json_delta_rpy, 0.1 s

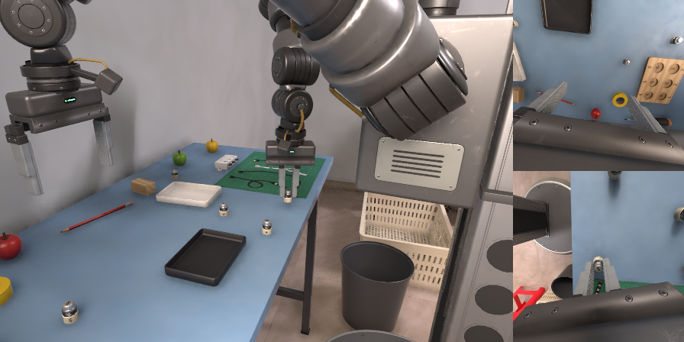R 309 10 38, 0 0 -100, 91 42 0, 18. L 508 409 192, 1 -3 -100, 2 100 -3, 110. Base. Camera 58 728 370, 40 -85 -35, -91 -42 0

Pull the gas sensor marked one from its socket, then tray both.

{"right": {"position": {"x": 4.4, "y": 2.9, "z": 17.6}, "rotation": {"roll": 2.3, "pitch": 0.1, "yaw": 0.0}, "grip": 0.00}, "left": {"position": {"x": -1.0, "y": -9.3, "z": 1.0}, "rotation": {"roll": -3.4, "pitch": -1.5, "yaw": -1.1}, "grip": 0.93}}
